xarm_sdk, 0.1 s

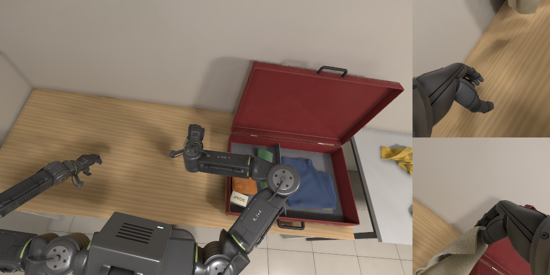R 543 -95 1151, 44 0 -90, 90 0 44, 0, tips 11 29 103, 17 38 104, 3 41 107, -11 39 103, -23 40 92. L 404 333 957, 0 0 -100, -91 42 0, 50, tips 12 -8 104, 17 -71 105, 3 -70 105, -11 -71 102, -23 -73 92. Base. Camera 112 -88 1965, 45 -7 -89, 7 -99 12
right.set_servo_cartesian([543.0, -95.2, 1151.5, 153.9, -0.2, 90.2])
right.set_gripper_position(0)
right.move_thumb(10.5, 29.2, 103.3)
right.move_index(17.3, 37.5, 103.9)
right.move_middle(3.5, 40.7, 106.8)
right.move_ring(-10.5, 38.7, 102.8)
right.move_little(-23.1, 40.2, 92.2)
left.set_servo_cartesian([403.7, 333.0, 957.2, -180.0, -0.1, -114.8])
left.set_gripper_position(523)
left.move_thumb(12.5, -8.4, 104.3)
left.move_index(17.5, -70.6, 105.0)
left.move_middle(3.1, -70.5, 104.9)
left.move_ring(-10.7, -70.6, 102.1)
left.move_little(-23.2, -72.7, 91.9)
base.move(0.0, 0.0, 0.0)

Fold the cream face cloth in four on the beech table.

right.set_servo_cartesian([537.5, -90.6, 1150.9, 153.6, 0.2, 96.2])
right.move_thumb(16.5, 57.2, 89.7)
right.move_index(15.4, 22.3, 95.6)
right.move_middle(4.4, 29.4, 99.7)
right.move_ring(-10.5, 38.4, 102.6)
right.move_little(-23.1, 40.9, 92.1)
left.set_servo_cartesian([408.7, 325.4, 958.3, -179.4, -5.5, -113.3])
left.set_gripper_position(584)
left.move_thumb(12.5, -5.4, 104.3)
left.move_index(17.4, -73.6, 105.0)
left.move_middle(3.1, -73.5, 104.9)
left.move_ring(-10.7, -73.6, 102.1)
left.move_little(-23.2, -75.7, 91.9)
base.move(0.0, -0.1, 0.0)
